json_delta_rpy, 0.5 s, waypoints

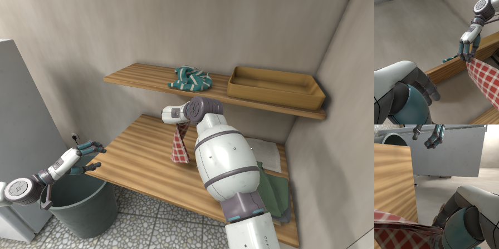R 845 -149 1088, 80 17 -58, -21 98 0, 1, tips 23 49 152, 30 70 154, 6 71 154. L 636 132 946, 81 -33 -49, -46 18 -87, 49, tips 21 -23 153, 30 -93 154, 6 -93 154. Base. Camera 246 -393 1504, 78 26 -57, 33 -94 2

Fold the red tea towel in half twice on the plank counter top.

{"right": {"position": {"x": 19.1, "y": -23.7, "z": -15.8}, "rotation": {"roll": -0.3, "pitch": 1.2, "yaw": 1.5}, "grip": 0.00, "thumb": {"thumb_x": -0.4, "thumb_y": 9.2, "thumb_z": -3.2}, "index": {"index_x": -0.3, "index_y": -7.5, "index_z": -2.7}, "middle": {"middle_x": 0.3, "middle_y": -2.9, "middle_z": -0.9}}, "left": {"index": {"index_x": 0.0, "index_y": -0.1, "index_z": 0.0}, "middle": {"middle_x": 0.0, "middle_y": -0.1, "middle_z": 0.0}}, "base": {"forward": -0.1, "left": 0.0, "turn_left": 0.0}}
